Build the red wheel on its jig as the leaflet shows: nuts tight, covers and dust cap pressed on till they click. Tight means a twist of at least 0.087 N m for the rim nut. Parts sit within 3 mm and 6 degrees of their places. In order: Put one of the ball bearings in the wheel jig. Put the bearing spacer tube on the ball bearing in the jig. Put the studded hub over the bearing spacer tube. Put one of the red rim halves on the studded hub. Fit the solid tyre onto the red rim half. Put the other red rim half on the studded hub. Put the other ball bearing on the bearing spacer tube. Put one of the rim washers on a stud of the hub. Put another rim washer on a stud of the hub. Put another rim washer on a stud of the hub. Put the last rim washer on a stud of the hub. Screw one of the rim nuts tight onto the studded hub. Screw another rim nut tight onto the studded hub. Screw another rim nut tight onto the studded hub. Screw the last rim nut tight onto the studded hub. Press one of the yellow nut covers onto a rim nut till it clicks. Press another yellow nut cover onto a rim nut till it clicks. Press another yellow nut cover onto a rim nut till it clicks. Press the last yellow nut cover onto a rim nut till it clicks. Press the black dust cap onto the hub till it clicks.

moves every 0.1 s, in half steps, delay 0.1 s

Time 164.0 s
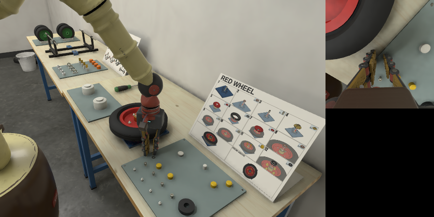C532 R492648416500600500598500479020e430497393

R491498467
R493498461
R491498459
R491500461
R490500462
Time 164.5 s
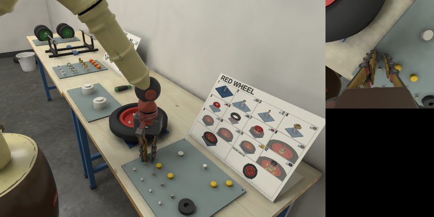C532 R490648407500600501598500479020e429495389

R488500462
R490500462
R491500467
R495500479
hold
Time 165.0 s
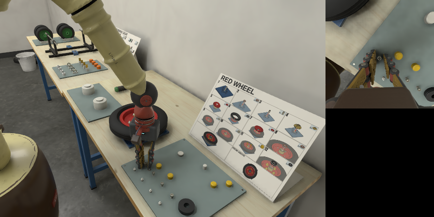C532 R488648399500600501598500479020e428494384

hold
hold
R499482497
R498466499500498500500
R499464502501490498500
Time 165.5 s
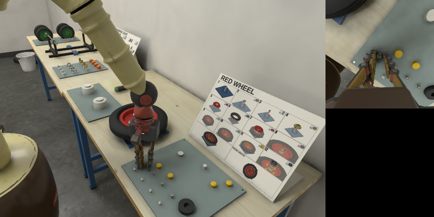C532 R488646398500600500598500479020e428494384

R497478503500480500500
R497498501500480500500
R500510500500486500500
R498510499500492500500
hold
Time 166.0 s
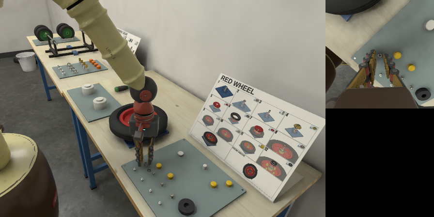C532 R488645399500600500600500492020e426492384

hold
hold
R498506495
R498516495
R499516496500498500500
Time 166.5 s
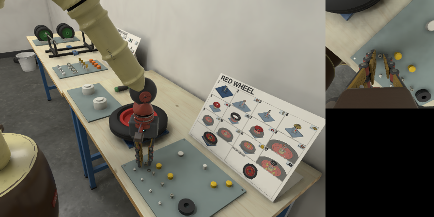C532 R487646399501600500600499493020e426492384

R501508498
R499502497
R498500495
R497498484
R497498473
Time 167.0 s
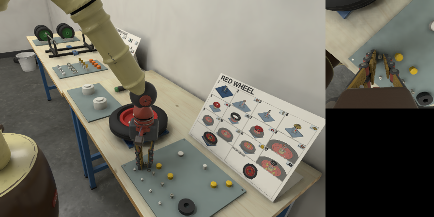C532 R487648398501600500600499494020e428494384

R496498463
R496498458
R495498460
R495498466
R495498477
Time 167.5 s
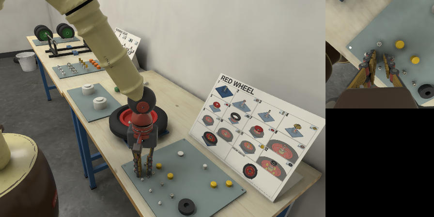C532 R487648389501600501600499494020e428493379

hold
hold
hold
R498480499500500500508
R498464499500498500500
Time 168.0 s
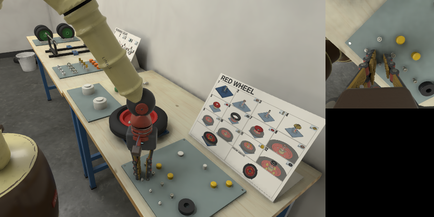C532 R487648387500600500600500494020e427493378

R496464499500488500500
R492478497500474500500
R491492495500466500500
R491498495500464500500
R491506495502472501500
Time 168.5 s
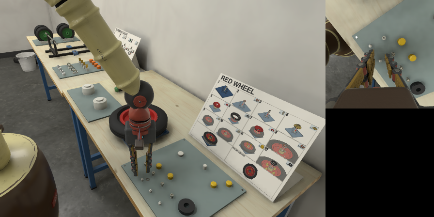C532 R485643387501600500599499513028e423490378

R492510497500482500500
R494508498500492500500
hold
hold
hold
R499506497
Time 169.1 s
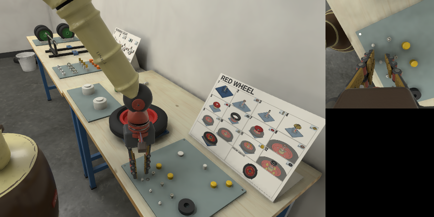C532 R484645387500600500597500524028e424490377

R499516497
R499518497
R499512497
hold
R499500496
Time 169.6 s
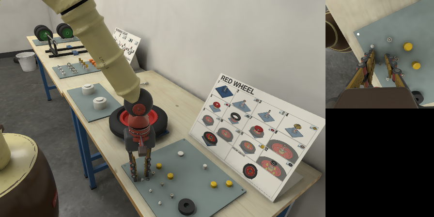C532 R485648387500600500597500524028e426492378

R500500487
R503500480
R506500472
R504500470
R504500470
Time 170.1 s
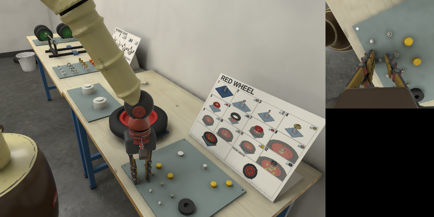C532 R486648383500600500597500524028e427493376

R504500470
R506500472
R505500474
R504500482
hold
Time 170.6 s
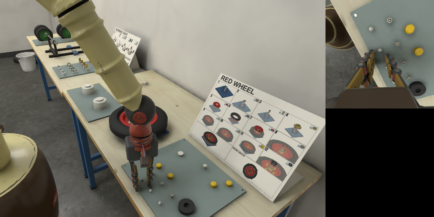C532 R487648376500600501597499524028e428493372

R499500496
R498498495
hold
hold
R499494496
R499492496
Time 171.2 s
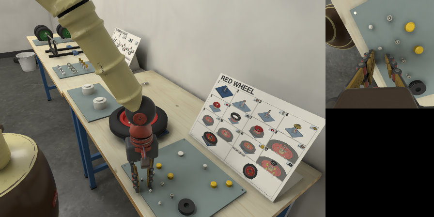C532 R487648376500600501597499524028e428493372

R499488496
R500488494
R500488494
R501490492
R501492490
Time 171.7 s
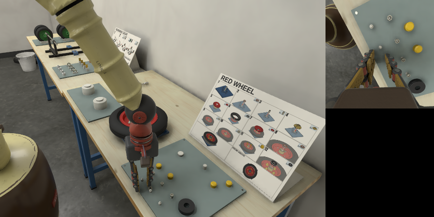C532 R487646375500600501597500525028e427492372

R501494490
R501496490
R501498492
R501500492
R501500492
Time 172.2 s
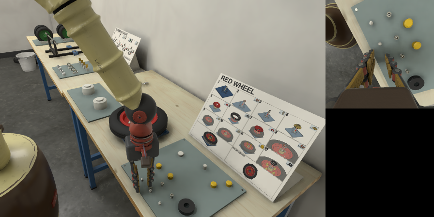C532 R488645373501600501597499525028e426491371

hold
R497500497
R497494497
R501490496500500500492
R520488490
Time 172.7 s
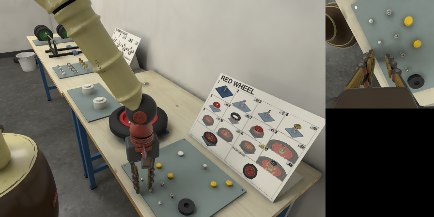C532 R488645372501600500597499524028e426491370

R538490484
R531494485
R513496494
hold
hold
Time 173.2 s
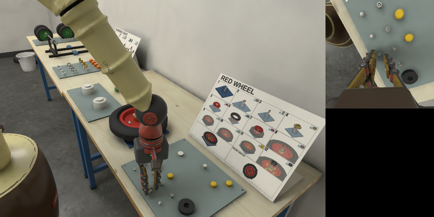C532 R494644370500600501597500524020e428493369

hold
hold
hold
hold
R499500502500492500500
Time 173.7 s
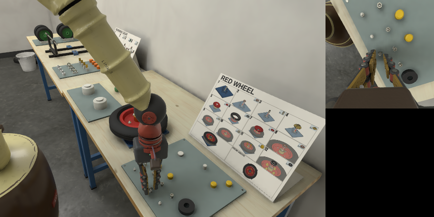C532 R494643370501600500597499524020e428493369

R501504504500486500500
R501510503
R500514500
R498514499
R498512499
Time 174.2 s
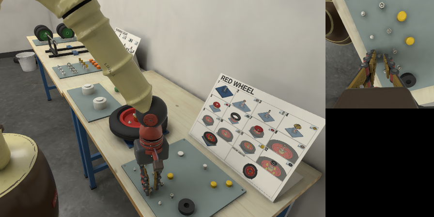C532 R495646371500600500595500530020e430494369

hold
hold
R498496499500500500491
hold
hold
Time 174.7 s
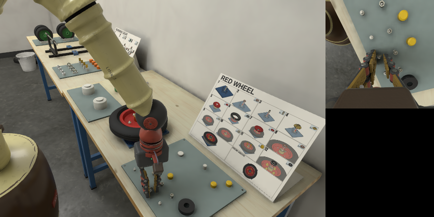C532 R495648370500600500595500530020e431495369

hold
hold
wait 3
R496488501
R496478501
R496476499
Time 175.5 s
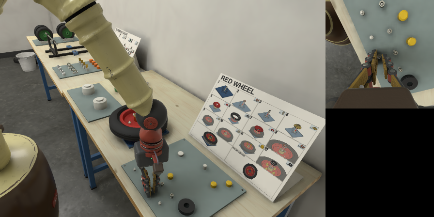C532 R494647371500600500595500530013e431495370

R498480495
R501488485
R505494480
R505502480
R503506486
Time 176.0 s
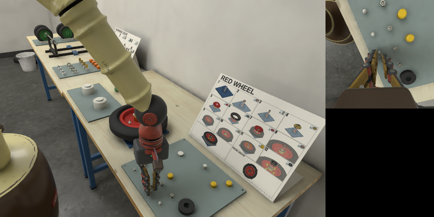C532 R495644368500600500595500530013e429493368

R498510493
R496510499
R497506503
R496500505
R496496505
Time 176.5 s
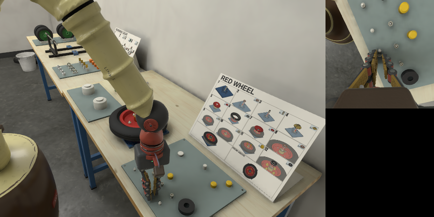C532 R495646367500600500595500530013e431495368

R495496507
R497498508
R495498507500500500497
R495500507
R495500507
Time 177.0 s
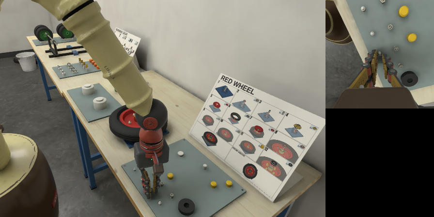C532 R495646368500600500595500530013e430494369

R495502507
R496504505
R496504505
R496504505
R497502503
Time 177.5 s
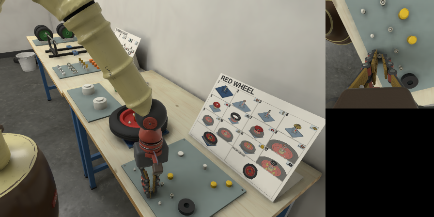C532 R494647370500600500595500530013e431495369

hold
hold
R497476503
R495452507
R494438521501504498500
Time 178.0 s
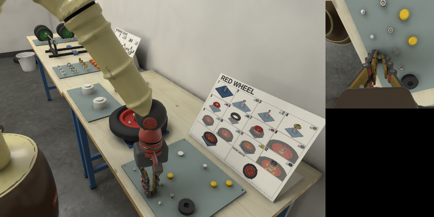C532 R494647370500600500595500530013e430494369

R491444537501510498500
R492460546500520500500
R491476550499530502500
R491482561501536503500
R489480573502538501500
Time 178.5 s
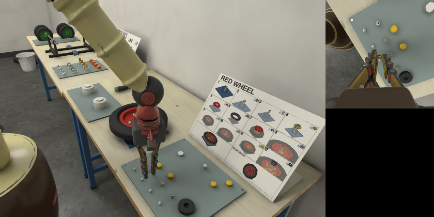C532 R492635380501600500599499517012e422488374

R487478578500538500500
R484478579500536500500
R485480577503536499500
R486480576503538499500
R486480576502538501500
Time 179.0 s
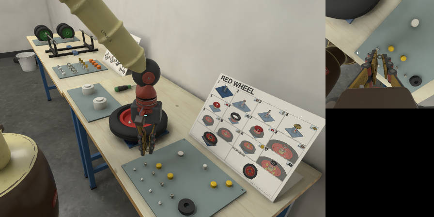C532 R489630400501600499598499483012e418486382

R488480576502536501500
R488480576502536501500
R488482576502538501500
R486484576502538501500
R486486576502538501500
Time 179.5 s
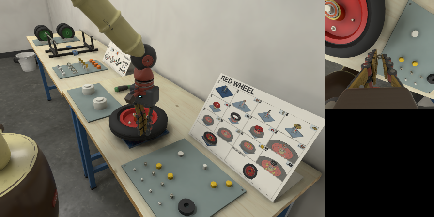C532 R486626422501600499587499450012e415486391

R488486576503536499500
R486488574503536499500
R489492560502538501500
R490498545502536501500
R493516538502522501500
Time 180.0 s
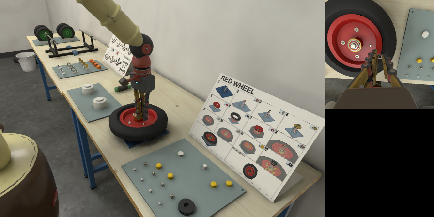C532 R483623441501600499565499424012e414487399

R492532533502508501500
R494544521502502501500
R497540508
R498522499
hold
